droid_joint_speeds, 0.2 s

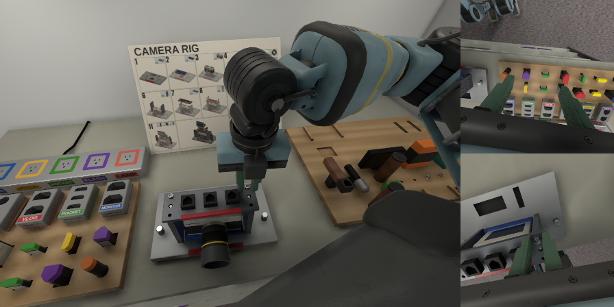R joints 129 45 -88 129 -80 92 106, 382 -166 145, 0 0 -100, -37 -93 0, 17. L joints 154 62 -93 125 -61 102 -139, 367 271 270, 0 0 -100, 42 91 0, 70. Torso joints 367. Base. Head -27 47. Camera 200 -36 469, 61 -31 -73, -45 -89 0

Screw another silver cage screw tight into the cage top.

[-0.06, -0.01, 0.09, 0.00, -0.01, 0.07, -2.19, 0.78, 0.01, 0.00, 0.01, 0.00, 0.01, 0.01, 0.00, 0.37, -0.004, 0.000, 0.000, 0.00, 0.00, 0.00]
